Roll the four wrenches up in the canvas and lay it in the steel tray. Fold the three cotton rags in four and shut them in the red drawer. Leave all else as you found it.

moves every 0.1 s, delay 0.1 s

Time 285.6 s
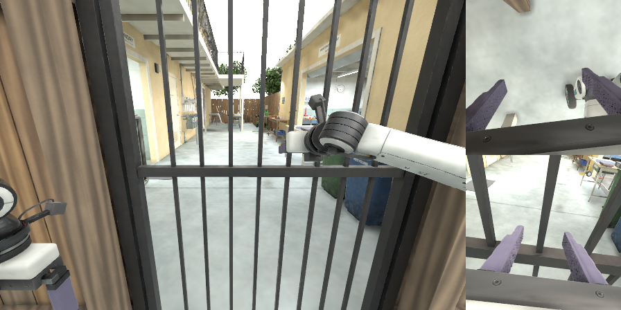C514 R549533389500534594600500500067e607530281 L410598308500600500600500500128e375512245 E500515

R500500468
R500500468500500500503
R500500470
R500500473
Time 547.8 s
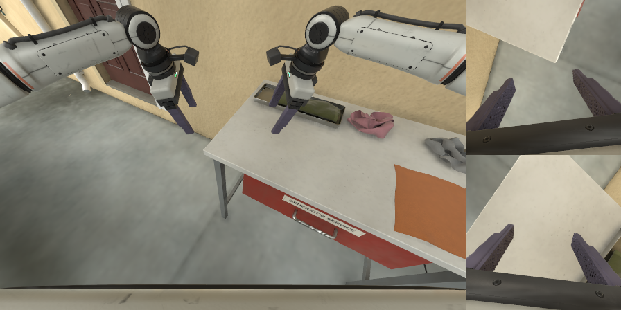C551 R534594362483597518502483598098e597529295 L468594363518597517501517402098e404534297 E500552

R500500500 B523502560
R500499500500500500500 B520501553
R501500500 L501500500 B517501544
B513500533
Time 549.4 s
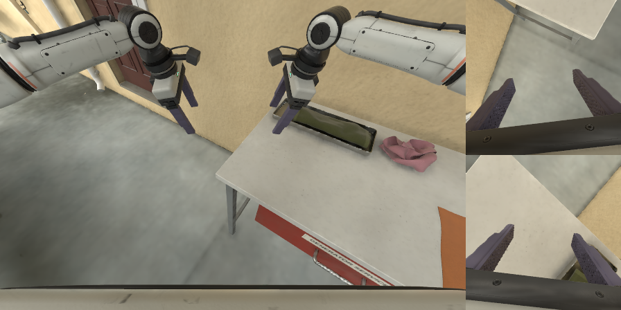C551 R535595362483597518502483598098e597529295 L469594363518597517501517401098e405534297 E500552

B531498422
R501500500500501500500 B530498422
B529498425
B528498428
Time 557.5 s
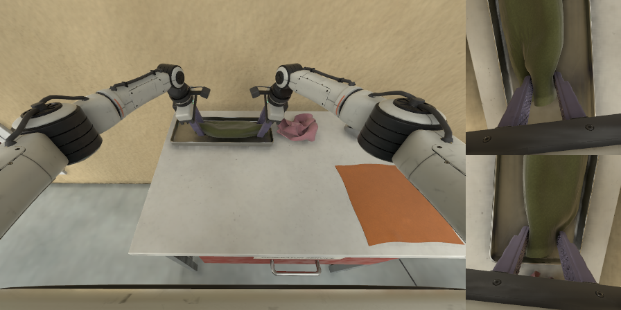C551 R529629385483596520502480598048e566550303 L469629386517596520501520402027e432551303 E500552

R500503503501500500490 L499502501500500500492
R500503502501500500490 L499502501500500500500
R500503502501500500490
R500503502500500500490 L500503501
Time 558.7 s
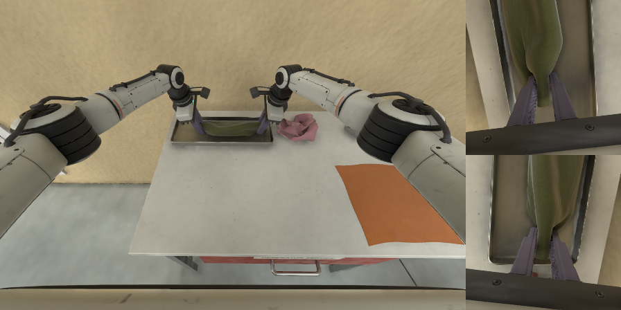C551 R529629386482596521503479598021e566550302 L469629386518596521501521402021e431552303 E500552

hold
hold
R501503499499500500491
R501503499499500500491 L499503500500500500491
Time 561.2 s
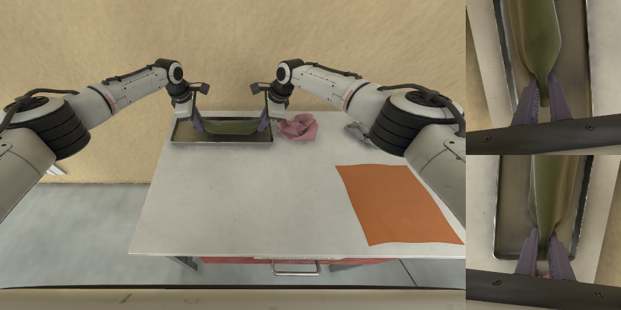C551 R529625384483596521502479598015e570546302 L469625385518596521501521402015e427548303 E500552

L499496499
R500498500
hold
R500499500
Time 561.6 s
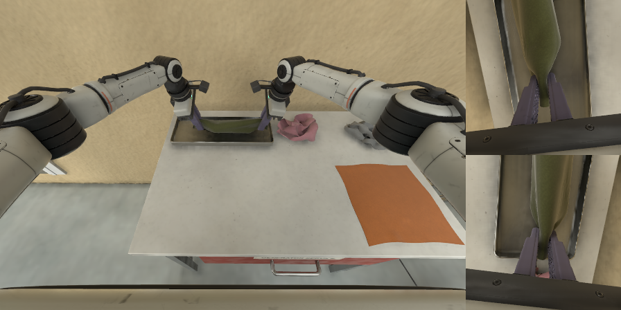C551 R529623384483596521502480598015e571546302 L469623385518596521501521402015e427548303 E500552

hold
R500499500 L500499500
R500494500 L500494500
R500488499 L500488500
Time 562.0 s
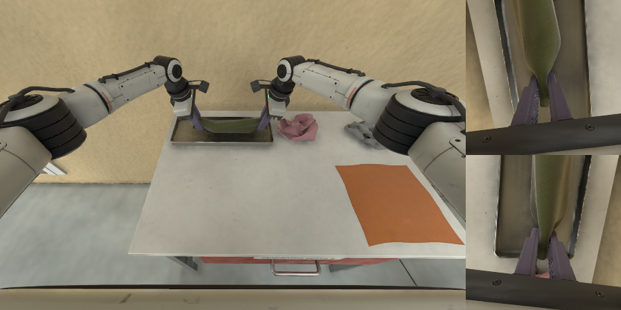C551 R529623384483596521502480598015e571545302 L469623385518596521501521402015e427547303 E500552

R501482499 L499482499
R501478498 L500479497
R501478497 L500478496
R500480495 L499480495
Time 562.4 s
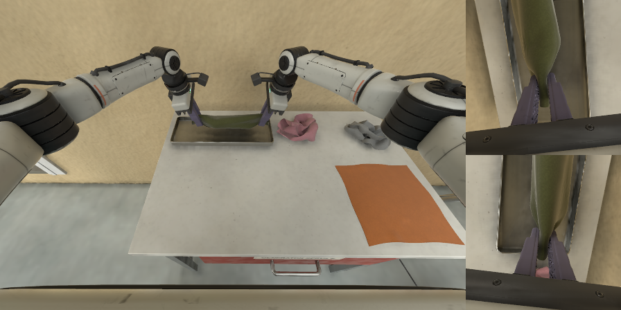C551 R529615384483596521502479598015e574541302 L469615384518596521501521402015e423544303 E500552

R500482491 L499482492499500500500
R500485487499500500500 L499485487498500500500
R500487481498500500500 L500487480498500500500
R500490476497500500500e520489495 L500489475498500500500
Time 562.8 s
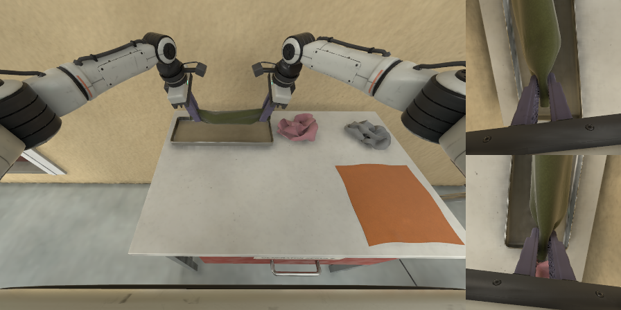C551 R529608379483596520502480598015e581537301 L469608379518597519501520402015e417541301 E500552

R500493474497500500500e520491494 L500493474498500500500e480493494
R500497474497500500500 L499497475497501500500
R500499476497500500500 L499499476497501500500
R500502475497500500500 L500502475496500500500
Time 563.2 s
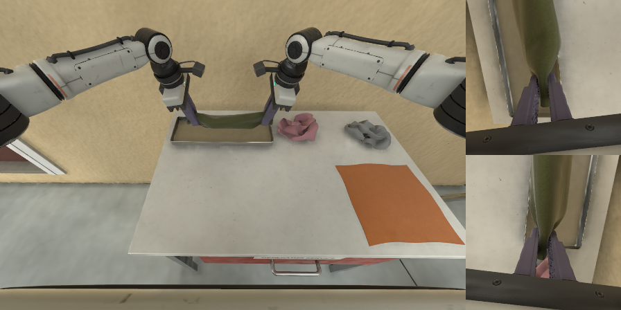C551 R529605369483597517503483598015e587535299 L469605370517597517500518402015e411539299 E500552

R500501475497500500500 L500502475497500500500
R501502475497499500500 L500502474497500500500
R500502476497499500500 L500502475497500500500
R500503476497500500500 L500503475496501500500
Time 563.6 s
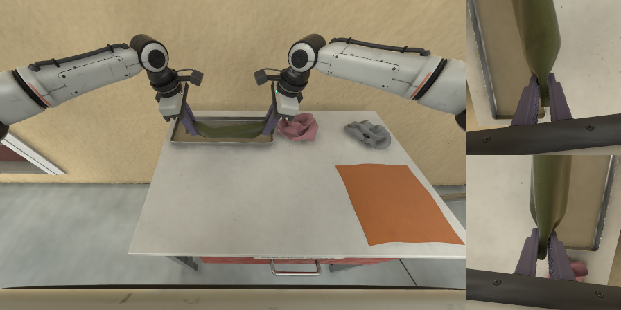C551 R529607357483598513502487599015e595535296 L469606358517598513501514401015e403540296 E500552

R500503475497500500500e511497495 L499504475
R501503475497500500500 L500503476497500500500e490499494
R500503476497500500500 L500503476496500500500e492498495
R500505477496500500500 L500504477
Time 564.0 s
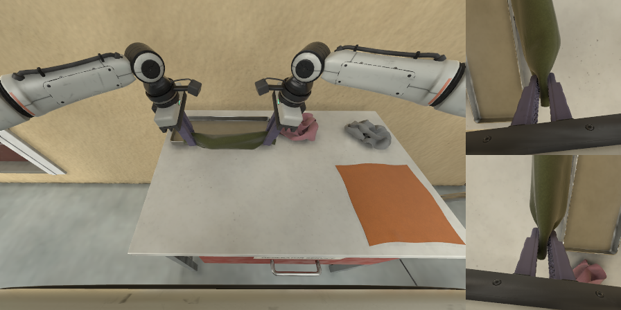C551 R529608347483598510502490600015e599534294 L469608347518598510500510400015e399540293 E500552

R500507477496499500500 L499508476497501500500
R500507477497499501500 L499508477496500500500
R500509477497500500500 L500509477496500500500
R501510478497500500500 L500510477496500500500
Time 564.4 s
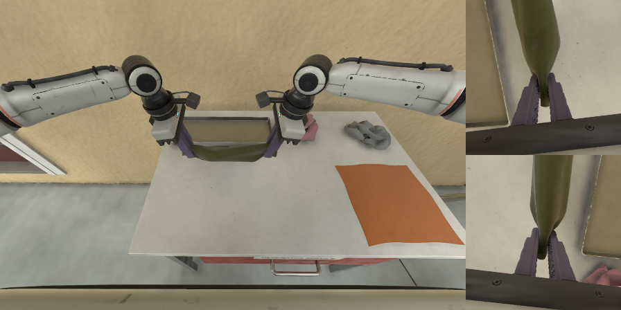C551 R529611337482598505501495600015e603536292 L469611337518598505500505400014e395542290 E500552

R500511478496500500500 L500511478496501500500
R500512478 L500512478
R500512479498500500500 L499512479498500500500
R500512480 L499512480498500500500
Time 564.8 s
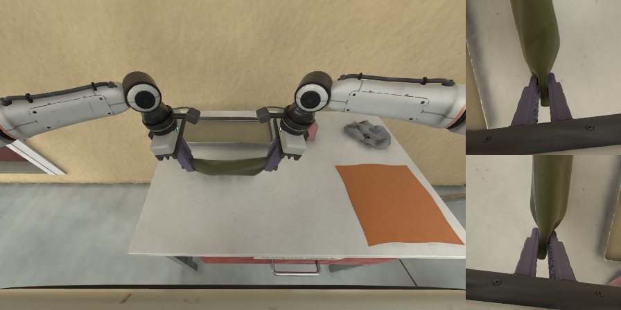C552 R528617327483598502501498600015e605539290 L469617327518598502499502400014e392544288 E500552

R500513481 L500513480e496503496
R501514481499500500500 L500514481e496502496
R500514481 L500514482
R500514482 L500514482
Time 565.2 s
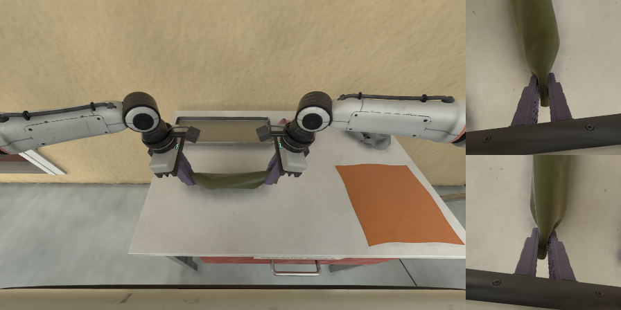C551 R528623319483598501501499600015e607541288 L469623319518598501499501400014e390546285 E500552

R500514483 L499513483
R501512484e503504497 L499513484
R501509488e501500499 L500511487
R500507491e501502499 L500508490
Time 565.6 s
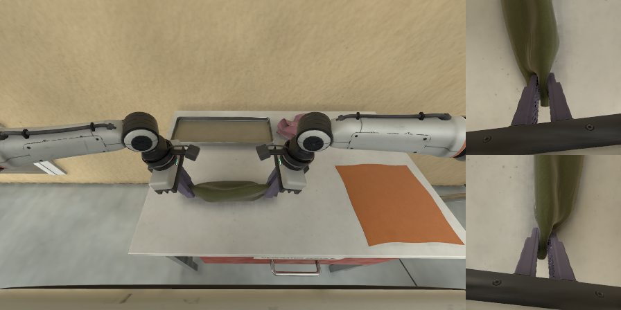C551 R528628312482598501501499600015e609543287 L469628312518598501499501400014e388549283 E500552

Re500501500
R500502498 L499503497
hold
hold
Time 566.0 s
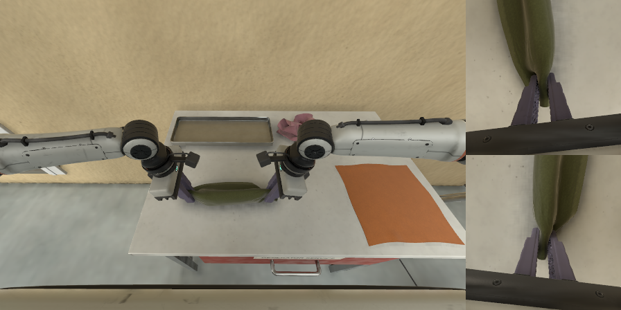C551 R528629310482598501501499600015e609543287 L469629311518598501499502400015e388549283 E500552

R501500499499499500521 L499500498498500501521
R501496500499500500540 L499497499498500501540
R500490502499500499540 L500491501499500501540
R500485503500500499540 L500485504499500500540
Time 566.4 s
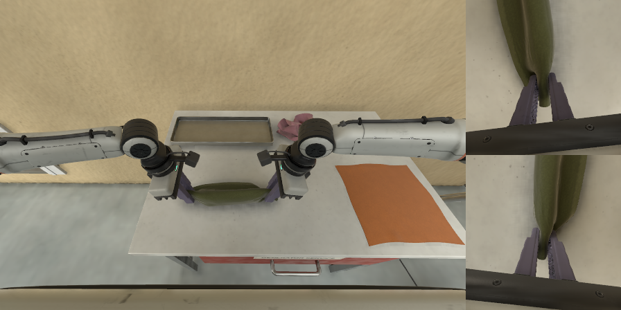C551 R528628310482598501501500600016e609543286 L468628310517598500499500400028e388549283 E500552

R500482506500500500533 L500482506500500500520
R500481508500500500508 L500482508
R500483511 L501483510
R499486512499500500490 L500485512499500500490
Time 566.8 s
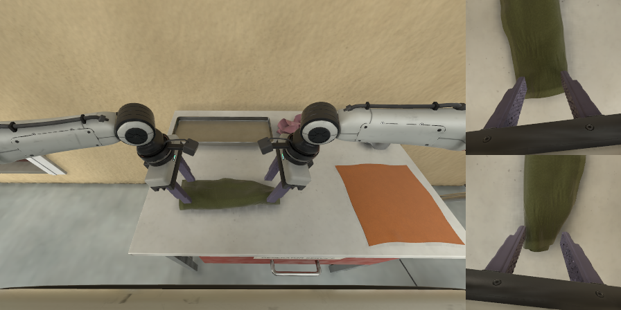C551 R528620314483599501501499600059e609539287 L468620314517598500499501400059e388545284 E500552

R500487514 L500487514
R500489515500500500494 L501488516500500500484
R500491516 L500491516
R500492517500500500497 L500493516500500500495
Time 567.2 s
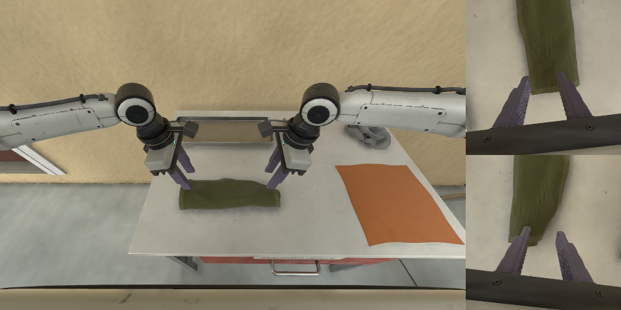C551 R528615320483599500501500600043e607537288 L468615321517599500499500400043e390543287 E500552

R500494515 L500495515
R500497511 L500496511
R500499506 L500498506
L500500502501500500500
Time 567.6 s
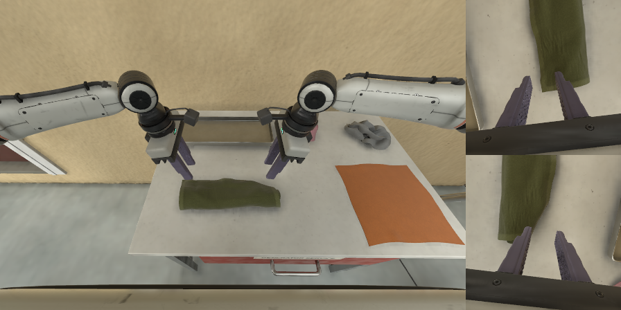C551 R528613325483599500501501600040e605537290 L469613325517598499499499400040e392543288 E500552

hold
hold
R499501501498500500500 L500501501499500500500
R498503502495501499500 L501502502497500501500
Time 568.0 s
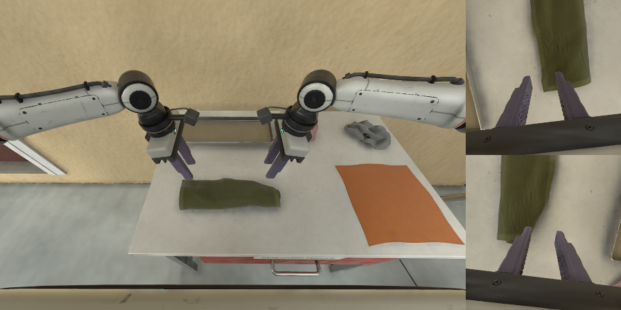C551 R528613325483599499501502600040e605537290 L469613326517598500499500400040e392543288 E500552

R497504504492502498500 L502504503496501502500e510497508
R496505505489502497497 L502505503495501502497
R495506505488502497500 L502505504495500502500
R494506506487503497500 L503505504494500502500
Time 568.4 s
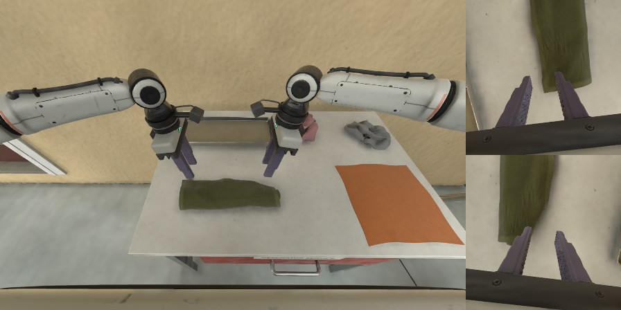C551 R527615327486598484504517598040e597539295 L469615327514599492499492400040e397543292 E500552

R494505506487503496500 L503505504494501503500
R495505506487503496500 L503505504494501503500
R495506506487503496500 L502505504494500502500
R495506506487503497497 L502505504494500502500
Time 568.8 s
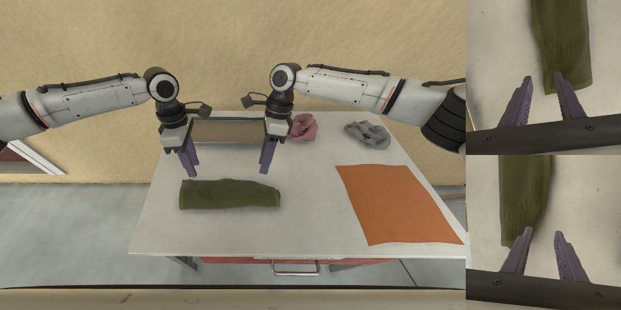C551 R524618330490593464510537592037e582542301 L471617329511598483498483402037e404544296 E500552

R495505506488503497500 L503505504495501502500
R495504505489502497500 L503504503496501502497
R496503505492502497500 L502503502496500502500
R498502503494502498500 L501502502497500501500
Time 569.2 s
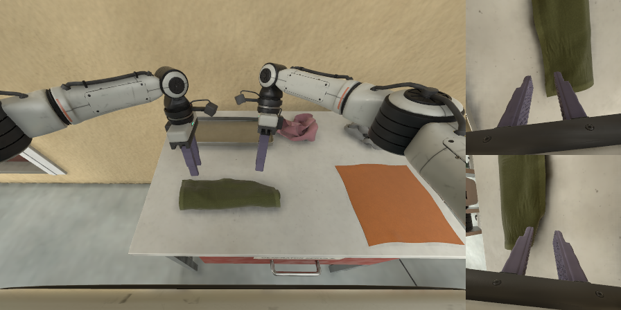C551 R522619332492586449515551585034e565546303 L472619330507597475498475403033e410545298 E500552

hold
R500501501500500499500
R500500501 L500500500
hold
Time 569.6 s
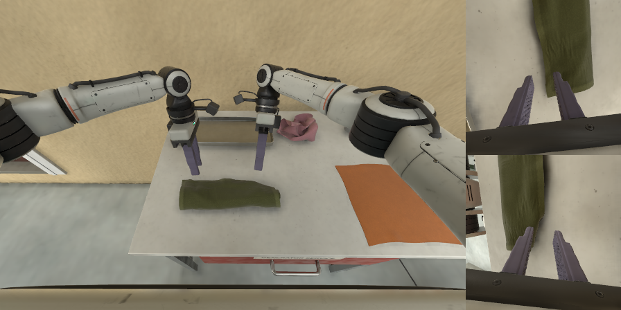C551 R522619332493585447516553583034e561547303 L472619330507596474498474403034e411545299 E500552

hold
hold
R502500497501501500500 L500501497501500501500
R503501494502501500497 L501502495503500501500
R505502490504502500500e530494500 L501503493505500502500
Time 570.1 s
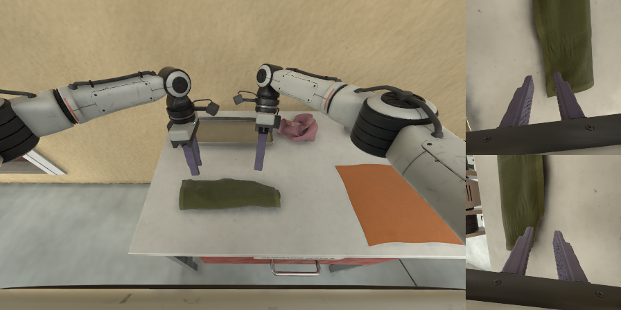C551 R522620331493585448517552584034e566547303 L472620330506597475498475403034e410545298 E500552

R506503487505502500500 L501505492506500502500
R506504486505503500500 L501506492506500502500
R505505487505503500500 L501508492506500502500
R504507487505503500500 L501509493507500502500
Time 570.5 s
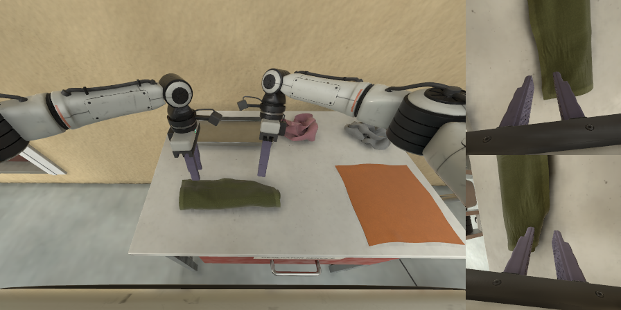C551 R525621326492589455520545587031e580544301 L472622326504599484499484401034e407545297 E500552

R503508488505503500497 L501509494507500502500
R501509490505503500500 L500510495506500502500
R500509491504503500500 L500511496506500502500e498500499
R500510492 L500511497e498500499
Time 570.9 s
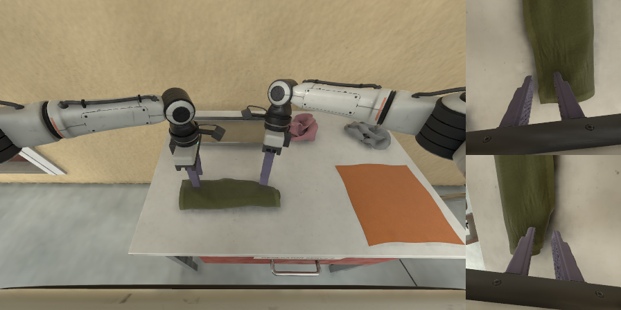C551 R526625321490592463524538589028e588545298 L473626324500600495499495400034e405546296 E500552

R499511493501500501500 L500510498
R499511495 L500510498
R499508497500500500500 L500509499
R499505498
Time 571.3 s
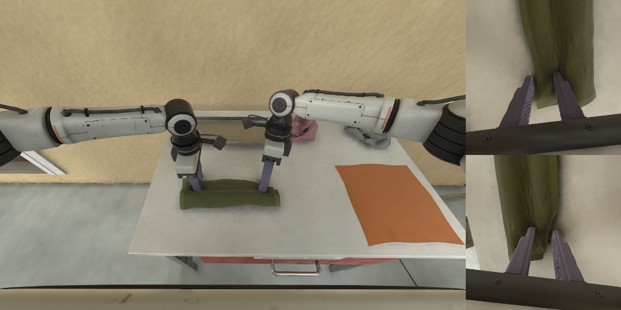C551 R525629319489593465525537590028e589547298 L473630323500600497499497400033e405547296 E500552

R500503499 L500507499
hold
L500505499500500500497
hold
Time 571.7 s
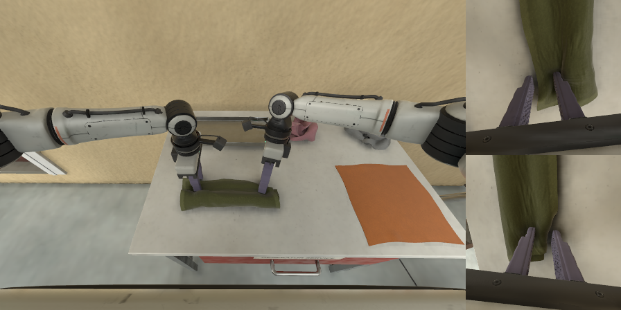C551 R525629318489593465525537589028e589547298 L472630323500600496499496400034e405547296 E500552

hold
hold
hold
hold
hold
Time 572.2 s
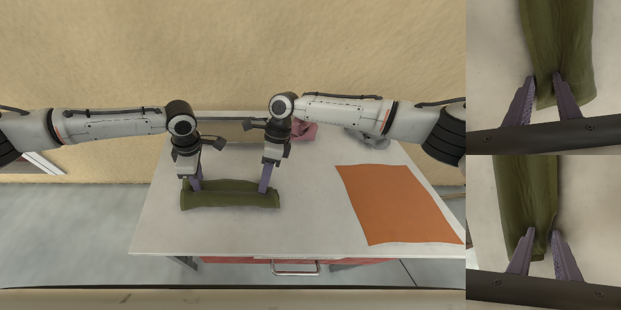C551 R525629318489593465525537589028e589547298 L473630323500600496499496400031e405547296 E500552

hold
hold
hold
hold
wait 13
